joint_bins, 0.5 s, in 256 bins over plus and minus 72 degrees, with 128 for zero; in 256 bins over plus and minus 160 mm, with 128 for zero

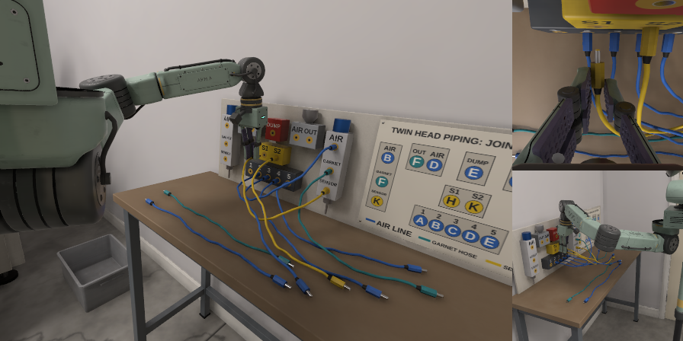R joints -63 102 74 95 -98 -97 -35, 761 123 175, 17 0 -99, 1 -100 0, 14. Torso joints 618. Base. Camera 166 -353 353, 76 58 -29, 63 -77 8

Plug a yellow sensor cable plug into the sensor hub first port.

133 129 131 120 129 130 130 0 128 128 128 128
